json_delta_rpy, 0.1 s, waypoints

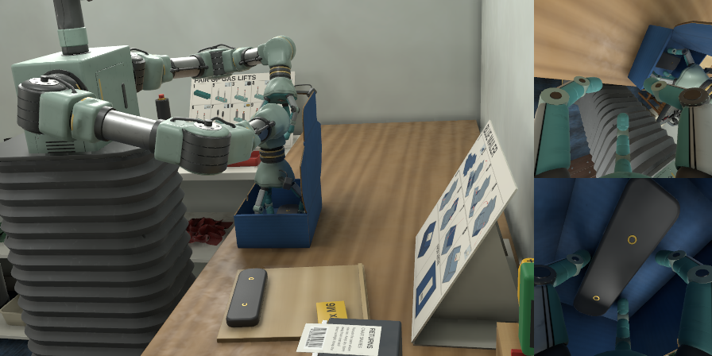R 473 5 21, 0 0 -100, -100 0 0, 92, tips 0 -55 147, 47 27 146, -47 27 146. L 449 270 172, 2 -50 -87, 76 -55 34, 62, tips 0 39 147, 34 -19 147, -33 -19 147. Base. Camera 759 -1398 583, -20 93 -30, 98 18 -9

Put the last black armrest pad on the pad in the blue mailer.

{"right": {"position": {"x": 0.2, "y": 0.0, "z": 79.9}, "rotation": {"roll": -0.2, "pitch": -0.1, "yaw": 0.6}, "grip": 0.75, "thumb": {"thumb_x": 0.0, "thumb_y": -6.6, "thumb_z": 0.0}, "index": {"index_x": 6.7, "index_y": 2.9, "index_z": 0.0}, "middle": {"middle_x": -6.8, "middle_y": 3.9, "middle_z": 0.0}}, "left": {"position": {"x": -0.1, "y": -0.5, "z": 0.4}, "rotation": {"roll": 0.3, "pitch": -0.2, "yaw": -0.5}, "grip": 0.44, "thumb": {"thumb_x": 0.0, "thumb_y": 0.2, "thumb_z": 0.0}, "index": {"index_x": 0.0, "index_y": -0.1, "index_z": 0.3}, "middle": {"middle_x": -0.3, "middle_y": -0.1, "middle_z": 0.1}}, "base": {"forward": -0.2, "left": 0.3, "turn_left": 0.0}}
